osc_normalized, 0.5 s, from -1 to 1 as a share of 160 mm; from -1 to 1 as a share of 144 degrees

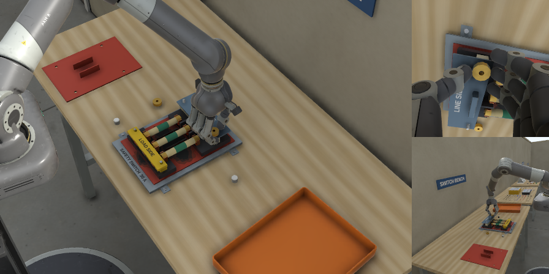R 610 9 953, 0 0 -100, -95 -30 0, 28, tips 0 -25 176, 30 23 178, 0 26 178, -30 23 178. Base. Camera 136 -1093 2293, 25 61 -75, 91 -42 -4

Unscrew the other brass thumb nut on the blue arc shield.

[-0.002, 0.007, 0.005, 0.000, 0.000, 0.219, 0.87, 0.000, 0.036, -0.013, 0.000, -0.023, -0.003, 0.000, -0.035, -0.012, 0.000, -0.023, -0.003, 0.000, 0.000, 0.000]
